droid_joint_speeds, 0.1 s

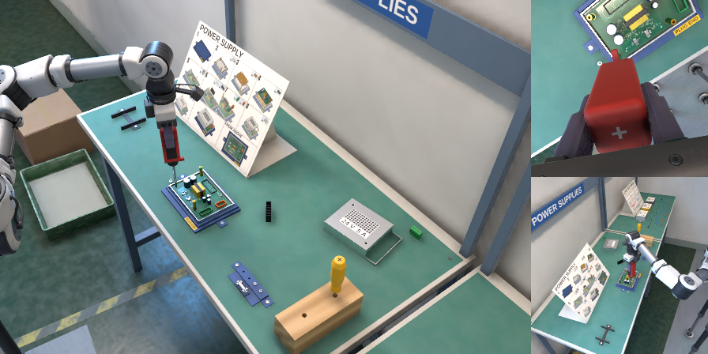R joints -75 103 76 104 74 100 -16, 681 166 200, 0 0 -100, -28 -96 0, 42. Torso joints 620. Base. Camera 374 -879 1094, 35 62 -70, 87 -49 0

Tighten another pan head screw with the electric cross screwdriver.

[-0.01, -0.01, 0.01, 0.03, 0.01, -0.01, -0.02, 0.71, -0.001, 0.000, 0.000, 0.00]
